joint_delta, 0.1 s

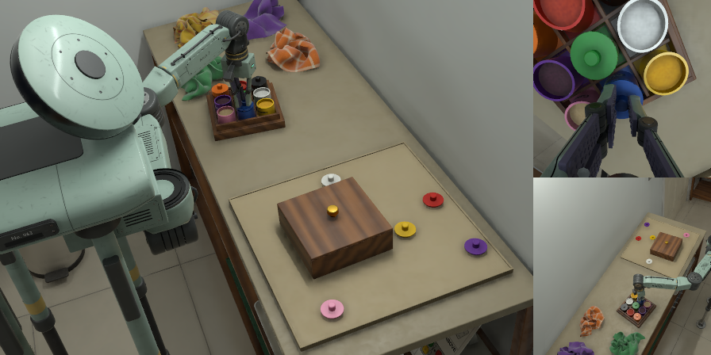R joints -91 100 84 64 -96 -100 -24, 552 547 96, 0 0 -100, 78 -63 0, 13. Torso joints 617. Base. Camera 197 -1160 1290, 17 74 -65, 94 -31 -12

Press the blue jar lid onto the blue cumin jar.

R498491502506506507498487
